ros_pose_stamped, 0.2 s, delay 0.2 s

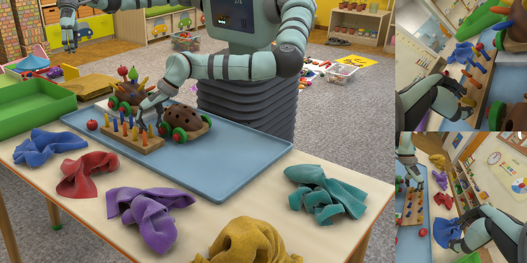R 639 -216 266, -1 0 -100, 77 64 0, 32, tips 13 17 105, 20 61 105, 5 62 106. L 588 59 67, 0 0 -100, -86 51 0, 26, tips 13 -20 104, 20 -59 105, 5 -58 105. Base. Camera 1284 852 609, -66 -58 -47, -65 76 -1
right_pose: {position: {x: 0.6387, y: -0.2156, z: 0.2663}, orientation: {x: -0.426, y: -0.905, z: -0.001, w: 0.004}}
right_gripper: {position: 0.0317}
right_thumb: {thumb_x: 0.0127, thumb_y: 0.0172, thumb_z: 0.1047}
right_index: {index_x: 0.0201, index_y: 0.0615, index_z: 0.1052}
right_middle: {middle_x: 0.0051, middle_y: 0.0615, middle_z: 0.1058}
left_pose: {position: {x: 0.5880, y: 0.0592, z: 0.0670}, orientation: {x: 0.497, y: -0.867, z: -0.002, w: 0.000}}
left_gripper: {position: 0.0257}
left_thumb: {thumb_x: 0.0126, thumb_y: -0.0202, thumb_z: 0.1043}
left_index: {index_x: 0.0197, index_y: -0.0587, index_z: 0.1053}
left_middle: {middle_x: 0.0051, middle_y: -0.0582, middle_z: 0.1055}
base: {forward: 0.0000, left: 0.0000, turn_left: 0.000}

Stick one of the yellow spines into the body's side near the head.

right_pose: {position: {x: 0.6385, y: -0.2156, z: 0.2664}, orientation: {x: -0.426, y: -0.905, z: -0.001, w: 0.004}}
right_thumb: {thumb_x: 0.0129, thumb_y: 0.0173, thumb_z: 0.1047}
right_index: {index_x: 0.0201, index_y: 0.0608, index_z: 0.1051}
right_middle: {middle_x: 0.0051, middle_y: 0.0616, middle_z: 0.1057}
left_pose: {position: {x: 0.5882, y: 0.0591, z: 0.0579}, orientation: {x: 0.497, y: -0.868, z: -0.001, w: 0.000}}
left_gripper: {position: 0.0260}
left_thumb: {thumb_x: 0.0127, thumb_y: -0.0199, thumb_z: 0.1044}
left_index: {index_x: 0.0197, index_y: -0.0586, index_z: 0.1059}
left_middle: {middle_x: 0.0051, middle_y: -0.0584, middle_z: 0.1056}
base: {forward: 0.0000, left: -0.0002, turn_left: 0.000}
